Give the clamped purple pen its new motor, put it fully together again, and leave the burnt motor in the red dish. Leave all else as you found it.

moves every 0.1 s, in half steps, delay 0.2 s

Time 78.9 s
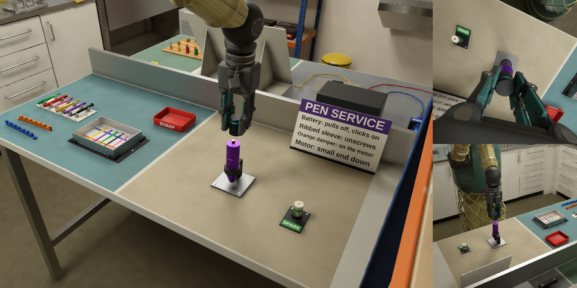C534 R514608432500600500411500546029e439494358

R573502546500510500500e534564547
R571516545500516498500
R562540538500520498500
R551564529500522498500e531574542
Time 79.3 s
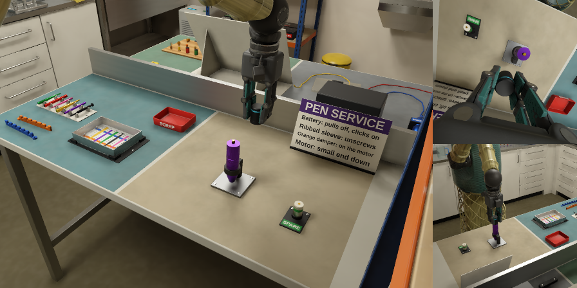C534 R529607441500600499414500551029e446504365

R536586521502522500500e516574546
R520596515502520498500
R509598507500518498500
R504598501500516498500e495560538
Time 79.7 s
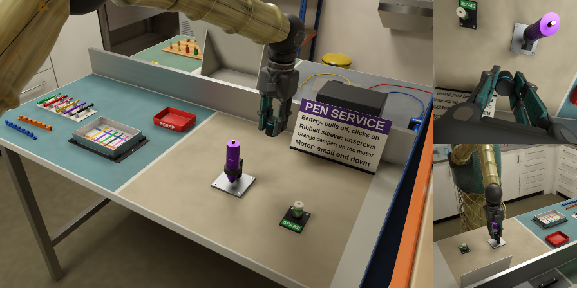C534 R539622447499600500423500564029e453520375

R500588498500510500500e492554533
R498572500500504500500
R498546500
R498526498
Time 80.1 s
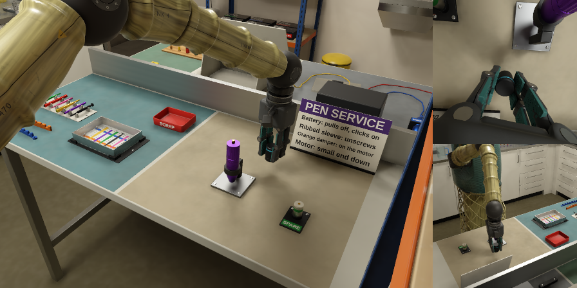C534 R540643448499600499429500571029e454533382

R498512498
hold
hold
hold
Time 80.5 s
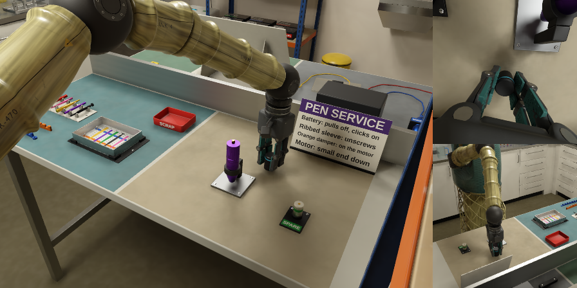C534 R540648448500600500429500571029e455537383

hold
hold
R498498502
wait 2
R500498500
hold
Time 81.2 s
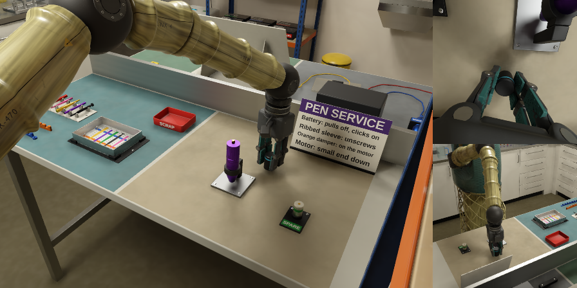C534 R539648448500600500429500571029e454537383

hold
R500506500
R500512500
R498514500
R498510500
R498506500
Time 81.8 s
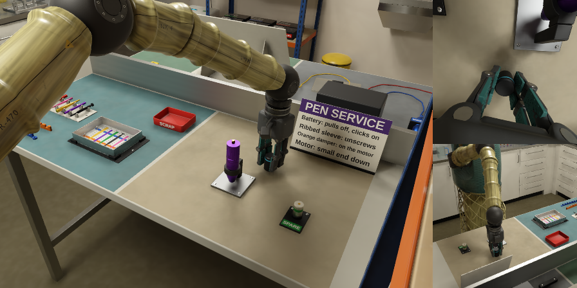C534 R540649448500600500429500571029e455538384

hold
hold
R500500500500500500500
hold
hold
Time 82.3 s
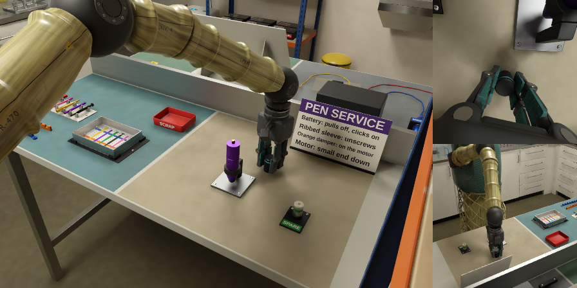C534 R540650448500600500429500571029e455538384

hold
R500500500500500500520
hold
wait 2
R498496500
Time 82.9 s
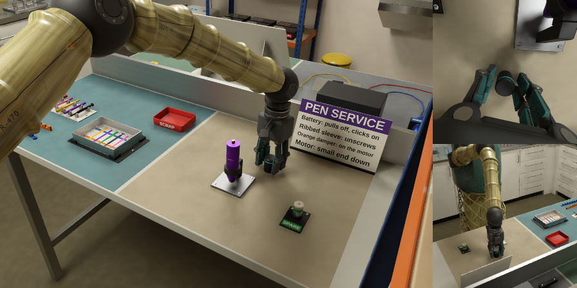C534 R540650448500600500429500571050e455538384

R498488500
R498470500
R500442500
R498416500
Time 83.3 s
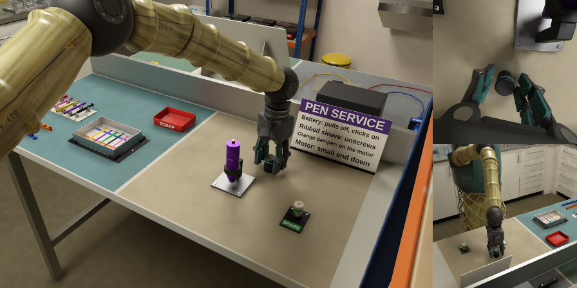C534 R540650448500600500429500571050e454538384

R492400497
R485394492
R472396484
R459412475
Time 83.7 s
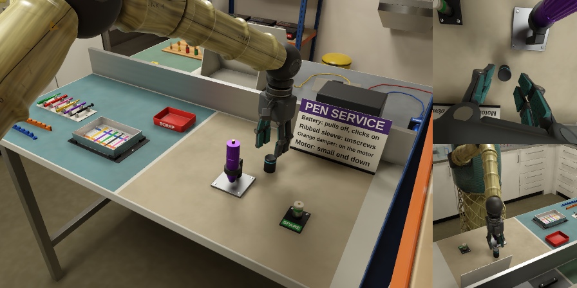C534 R539633448500600500429500571050e451529381

R442436464
R429464457
R418488451
R419508453
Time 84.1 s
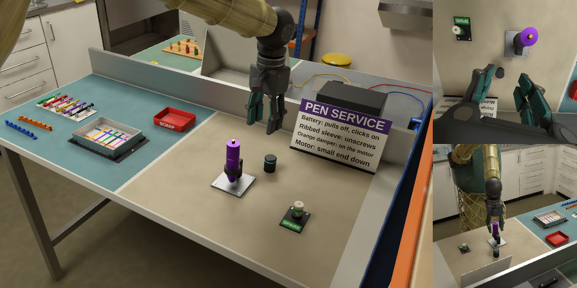C534 R530614442501600500429500571050e440513376

R438524462
R463540477
R485556490
R498556498
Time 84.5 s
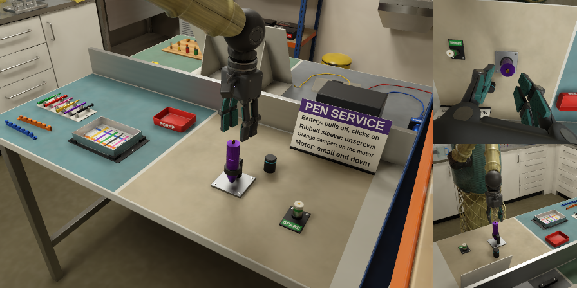C534 R514614432501600501430500571050e426503372

R500542500
R498524500
hold
hold
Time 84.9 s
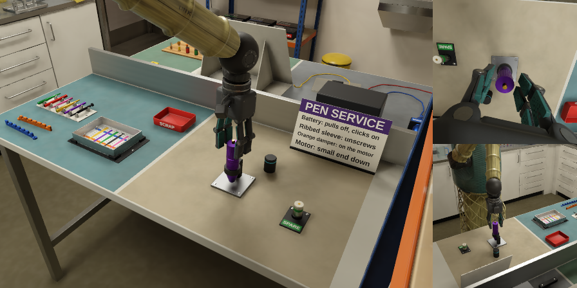C534 R512626431500600500429500571050e427506375

R500500500
hold
hold
R502500500
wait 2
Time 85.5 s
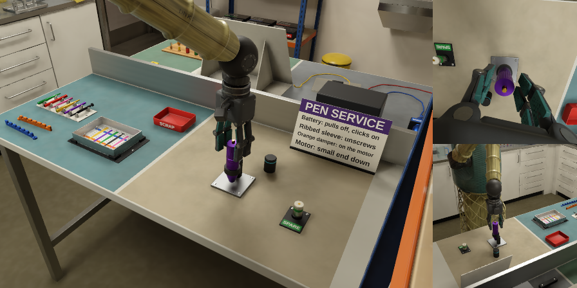C534 R512627431500600500429500571050e427507375

hold
R500498500500500500475
hold
R500500500
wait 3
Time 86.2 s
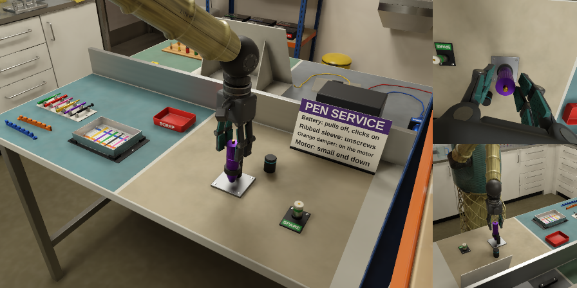C534 R513627431500600500429500571050e428507375

hold
hold
hold
R500500500500500500493
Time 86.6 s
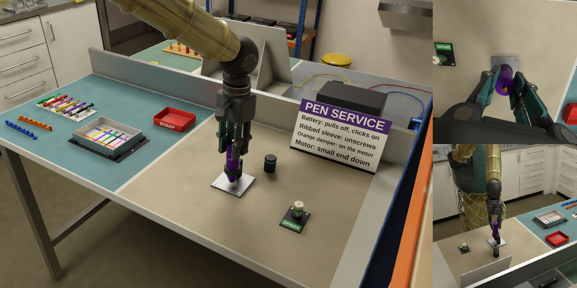C534 R512627431500600500429500571030e427507375

R500500500500500500504
hold
hold
hold
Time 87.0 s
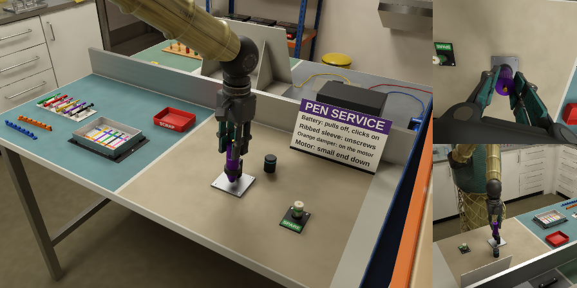C534 R512627431500600500429500571030e428507375

hold
R500500500500476500500
R500500500500448500500
R500498500502420500500e545476463
R500498500502400502500
R500498500502392502500
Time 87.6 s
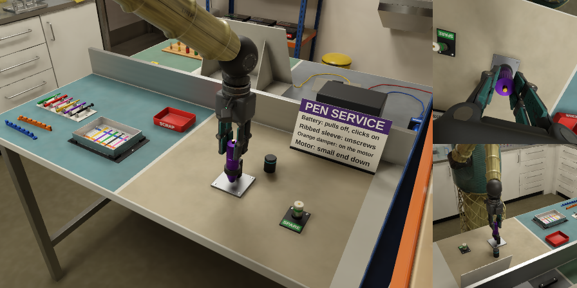C534 R512627431501600499413501550029e430506373

R500498500502392502500
R500496502501392504500e571482447
R500496502501392504500
R502496500501392504500
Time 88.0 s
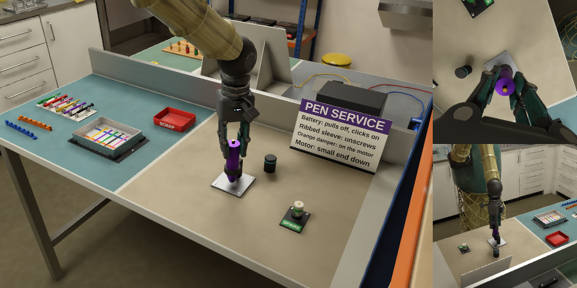C534 R512627431502600499404501470029e441501364

R502496502501390504500
R502494502501390504500e576504445
R502494502501392504500
R502494502502392502500
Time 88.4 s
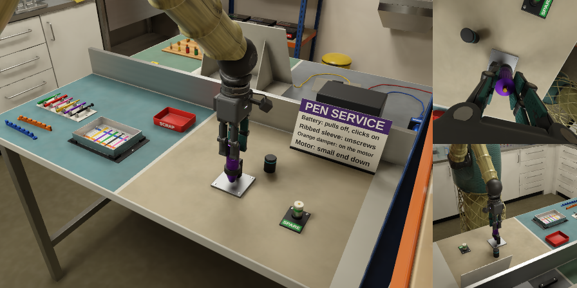C534 R512627431501600500449500414029e456499353

R502494502502392502500e569516450
R502494502502392500500
R502492502502390500500
R502492502502390502500e564528454
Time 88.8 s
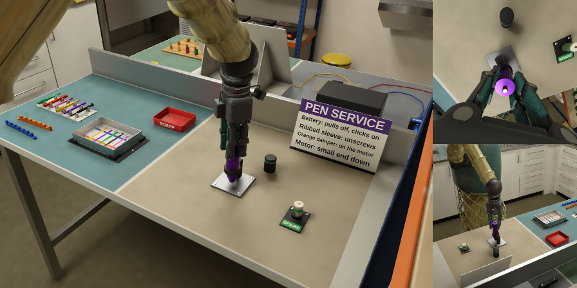C534 R512628431500600499539499408029e470501343

R502492502502392502500e564532454
R502492502504392502500e560532457
R504492502504392502500e558534459
R504490502502392502500e555538461
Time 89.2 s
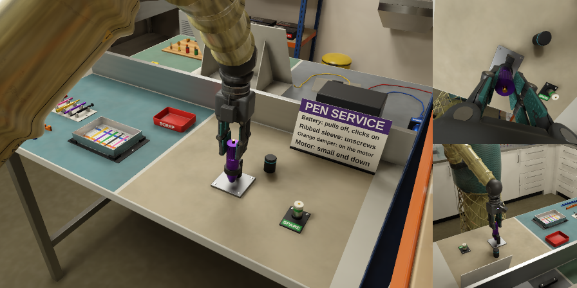C534 R512628431501600499595499468029e483507334

R504490502502390502500
R504490501502392502500
R504490501502400502500
R504490501502438502500
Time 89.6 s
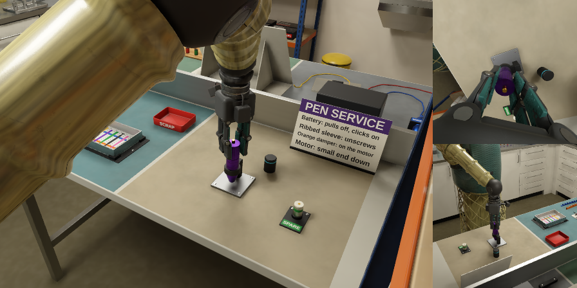C534 R512628431501600499587500549029e495514327

hold
R504490502500498500500
R504490502500500500500
hold
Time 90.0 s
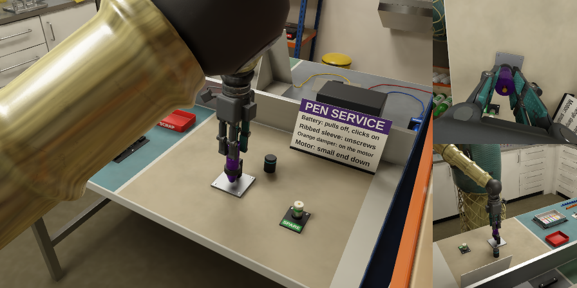C534 R512628431500600500563500578029e500519324

R504490501500504500510e502502496
R502490500500512500508
R498494500498526500500
R494502499498558500500
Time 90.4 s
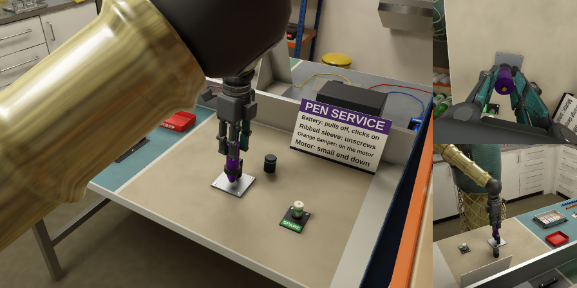C534 R512627431500600500564500577040e500519323

R496502501498590500500
R498498500498606500500e460466525
R498498500500608500500
R500500500500606498500
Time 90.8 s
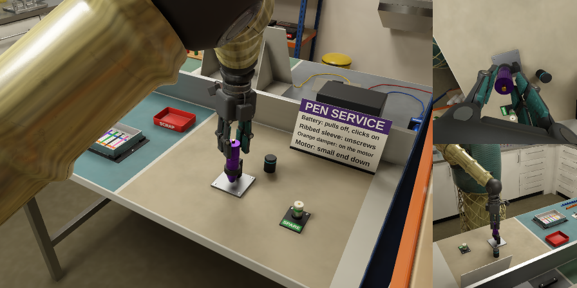C534 R512627431500600500593500536037e495515326

R498500500498608500500e451466534
R498500502498608500500
R500498500498606500500
R500500500498606500500e445476537
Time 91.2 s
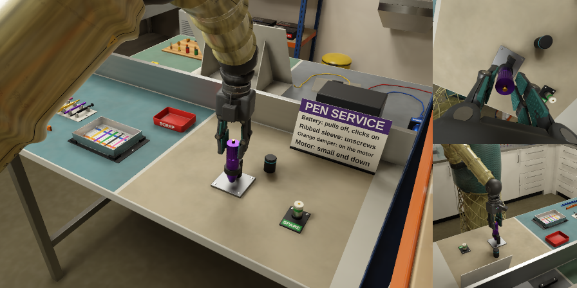C534 R512627431500600500589500455037e485507333

R498500500498606498500
R498500500498606498500
R498498502498606500500e442484541
R500500502498606500500
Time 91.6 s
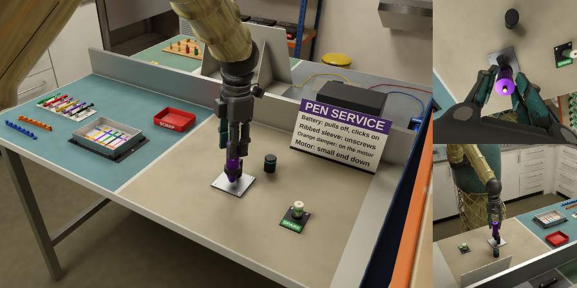C534 R512627431500600500528500404037e472501341

R500502500498606500500
R498502500498608498500
R498498500498606498500e438500544
R500498500498604500500
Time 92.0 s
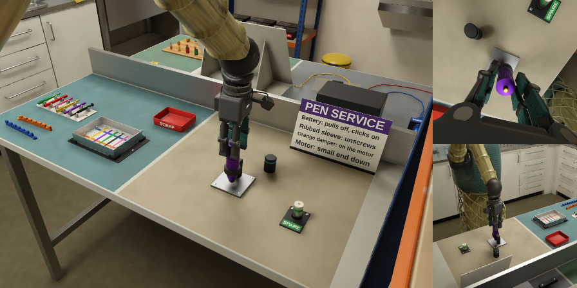C534 R512627431500600500448500414037e459499351

R502502498500606500500
R500502500498608498500
R498500500498606498500e440516547
R498500502498606498500
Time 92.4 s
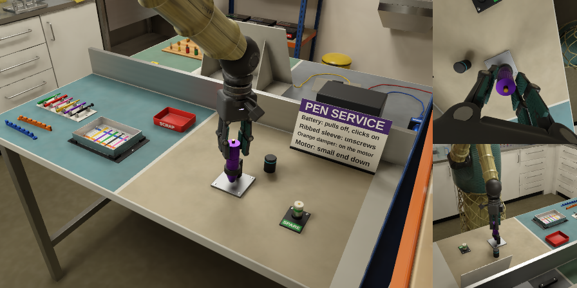C534 R513627431500600500402500478037e445500361

R500500498498598500500
R500500500498562500500
hold
hold
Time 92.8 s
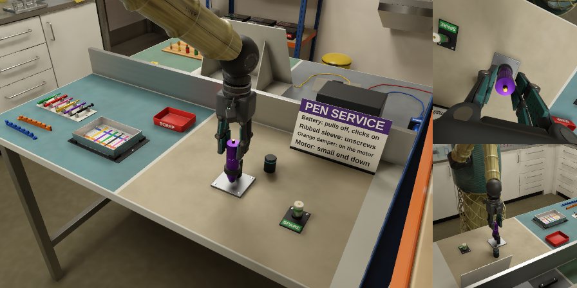C534 R512627431500600500411500546037e432504371

hold
R500500500500476500489
R498500500502448500500
R500498498502422500500e547478462
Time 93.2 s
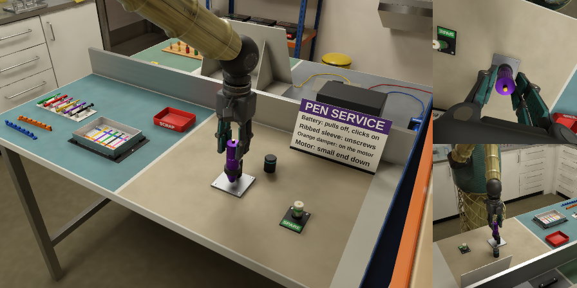C534 R512627431500600500415500552037e431505372

R498498500502400500500
R500498500502390502500
R500498500502392502495
R500498500502392502500
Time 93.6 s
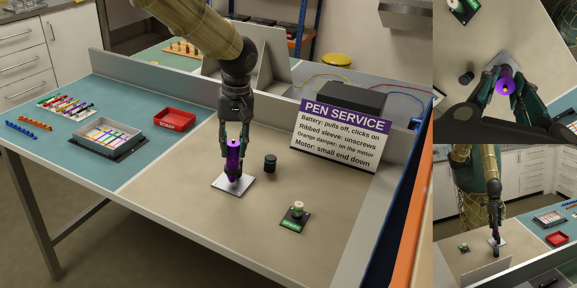C534 R512627431501600500400501490030e439501366

R500498500502390502500e571492447
R500498500502390502500
R500498500502392502500
R500498500502392502500e573510447
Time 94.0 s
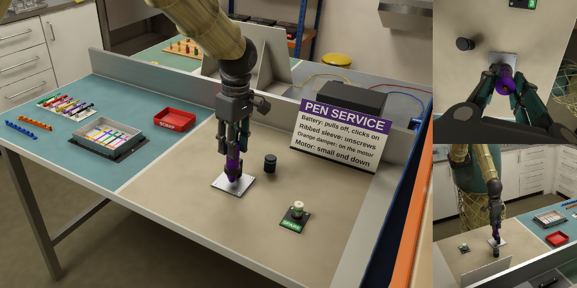C534 R512627431501600500441500419030e453499356

R502498500502390502500
R502498500502390502500
R502498502502392502500
R502498502502392500500
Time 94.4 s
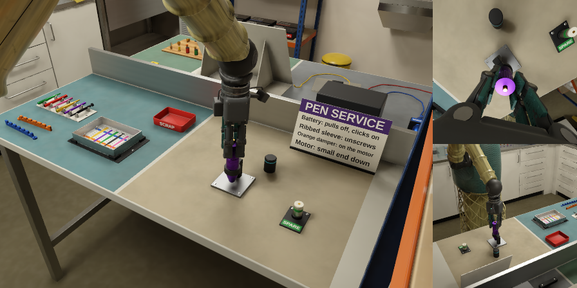C534 R512627431500600500520500402030e467500345

R502498502502392500500e566528454
R502498502502390502500
R502498502504390502500
R500498502504392502500
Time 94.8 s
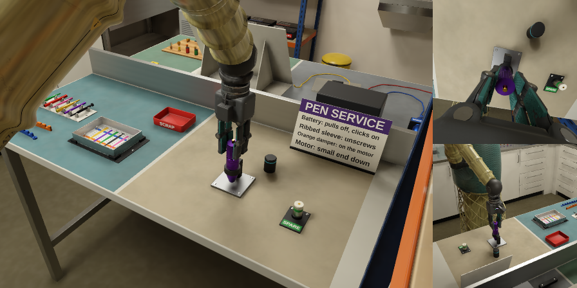C534 R512627431501600499586499449030e481505336

R500498502502392502500
R500498502502392502500e551542466
R500498502502392502500
R500498502502392502500
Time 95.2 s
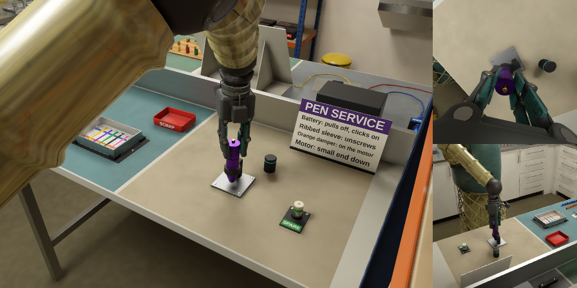C534 R512628431501600499595500531030e492512329

R500498502502398502500e540542475
R500498502502438502500
R500498500502478502500
hold
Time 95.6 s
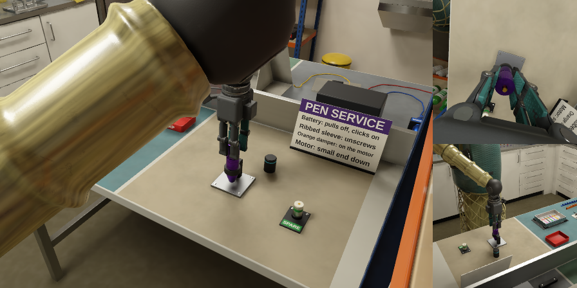C534 R512628431501600499548500588030e501521323

hold
R498500502500526500510
R498500502500552500508
R498500502500578500500
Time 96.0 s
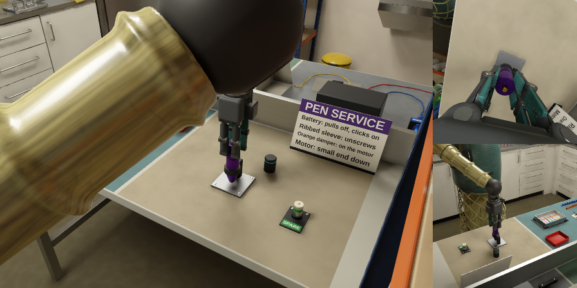C534 R512628431500600500546500589030e503522322

R498498500498600500500e467466520
R498498500498608500500
R498498500498610500500
R498500500498610500500
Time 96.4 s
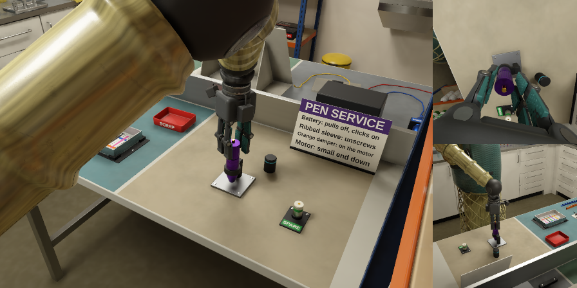C534 R512627431500600500590500543038e497517325

R498498500500610500500e452466530
R498498500500608500500
R500498500498608500500e447470536
R500498502498608500500
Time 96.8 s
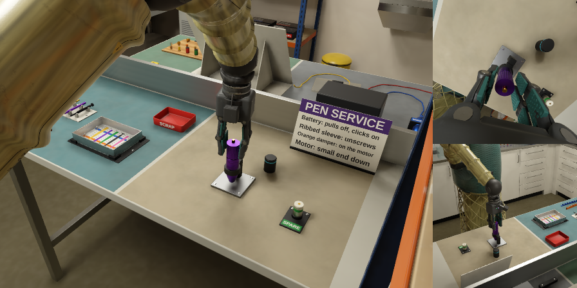C534 R512627431500600500592501462038e487508332

R498500502498608500500
R498500500498608498500e440478543
R498498500498608498500
R500500500498608500500
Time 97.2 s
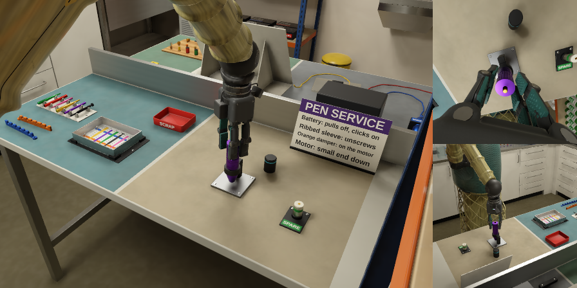C534 R512627431500600500534500406038e474502340

R500500500498610500500
R498500500498610500500
R498500500498608500500e440498545
R500500500498608500500
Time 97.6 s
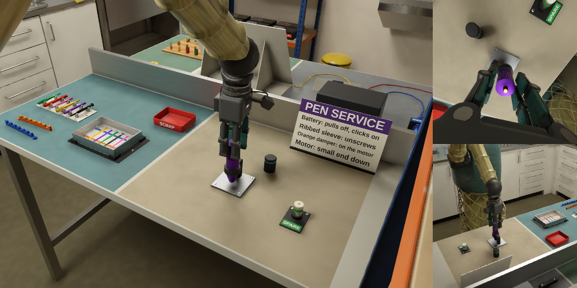C534 R512627431500600500452500412038e460499350

R500500500498606498500
R498500500498608498500
R498498500498608500500e442516543
R500498500498608500500
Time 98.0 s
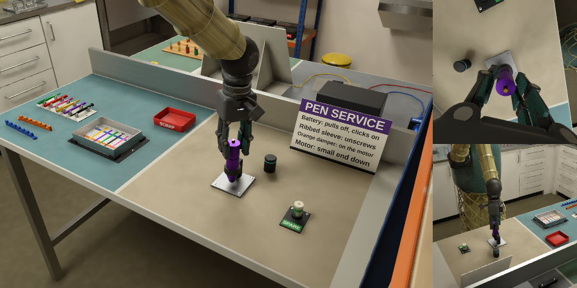C534 R512627431500600500403500476038e446499361

R502500500498602500500
R500500502498562498500
R498500500
R500498498500502500500
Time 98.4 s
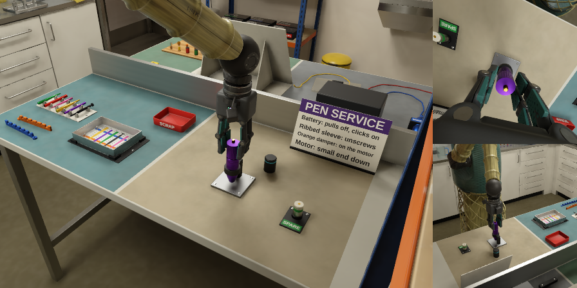C534 R513626431500600500414500551038e433504371

hold
R500500500500496500488
R498500500500476500500
R500498500502450500500
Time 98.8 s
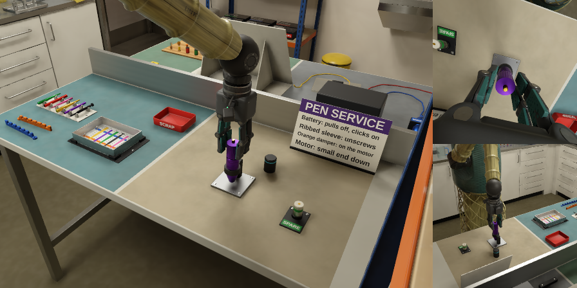C534 R513626431500600500416500553038e431504372

R500498500502422500500e545480463
R500498500502400500500
R500498500502392502495
R500498500502390502500
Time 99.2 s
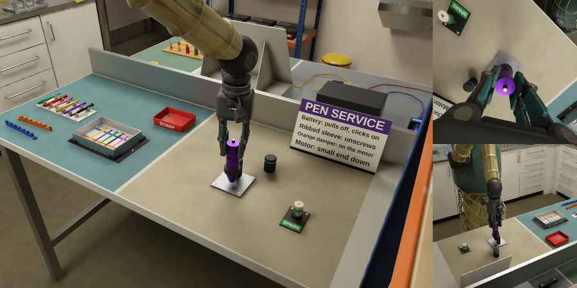C534 R512626431501600500401501511030e437502368

R500498500502392502500e571488447
R500498500502392502500
R500498500502392502500
R500498500502392502500
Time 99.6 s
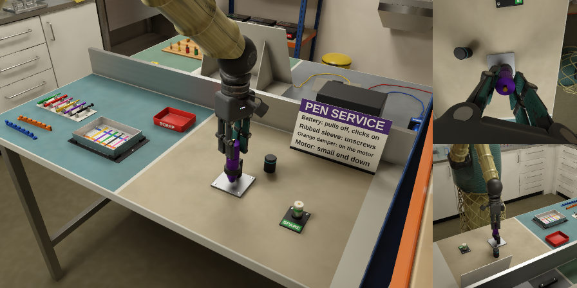C534 R512627431501600499426501433030e450499358

R500498500502392502500e575510447
R502498500502390502500
R502498500502392502500
R502498500502392502500
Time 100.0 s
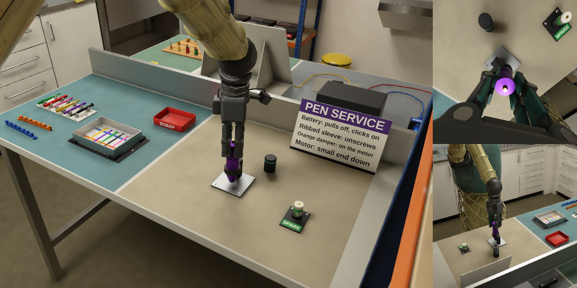C534 R512627431501600500500500400030e464499347

R502498502502392502500e566528454
R502498502502392502500
R502498502502392502500
R500500502502392500500e560536459
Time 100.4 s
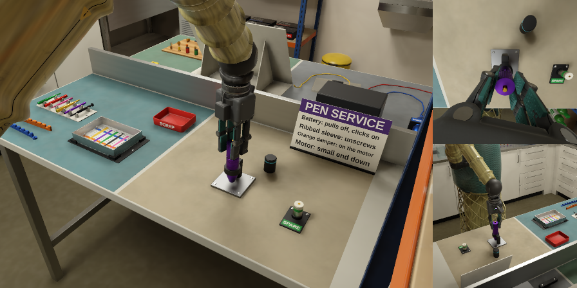C534 R512627431500600499574500433030e478504337

R500500502504390502500
R500500502504392502500
R500500500502390502500
R500500502502390502500e546542470
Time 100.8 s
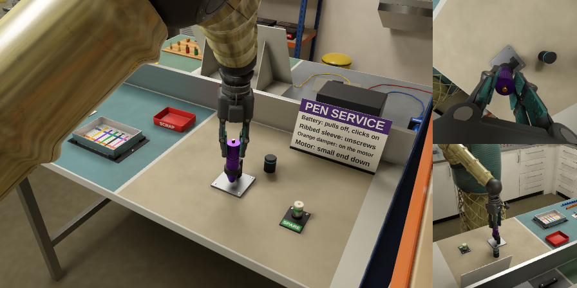C534 R512627431500600499599500510030e491511329

R500500500502392502500
R500500500502400502500
R500500500502438502500e524528485
hold
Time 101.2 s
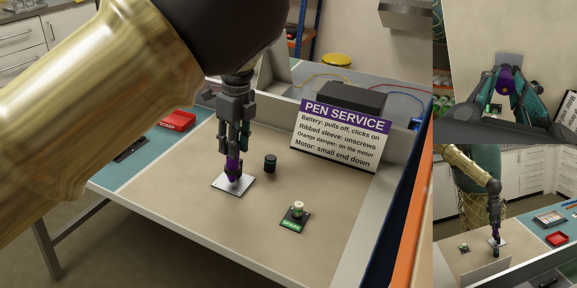C534 R512627431501600500559500580030e500519324

hold
R500500500500500500500
hold
R500500500500506500510
